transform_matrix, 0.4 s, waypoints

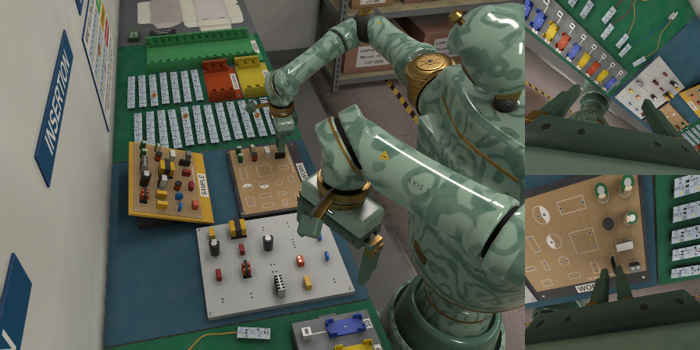R 367 -464 52, 0 0 -100, 0 -100 0, 13. L 437 165 359, 0 0 -100, 50 -87 0, 110. Base. Camera 627 589 931, -14 -72 -68, -98 20 -1
right matrix: 1.000 0.001 0.000 0.367 0.001 -1.000 0.002 -0.464 0.000 -0.002 -1.000 0.052; gripper: 0.013
left matrix: 0.866 0.500 0.003 0.437 0.500 -0.866 -0.003 0.165 0.000 0.004 -1.000 0.359; gripper: 0.110
base: 0.000 0.000 0.000

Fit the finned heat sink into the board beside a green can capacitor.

right matrix: 0.982 0.190 0.001 0.386 0.190 -0.982 0.003 -0.384 0.001 -0.003 -1.000 0.074; gripper: 0.027
left matrix: 0.868 0.496 0.003 0.437 0.496 -0.868 -0.006 0.165 -0.001 0.007 -1.000 0.359
base: 0.000 -0.001 0.000
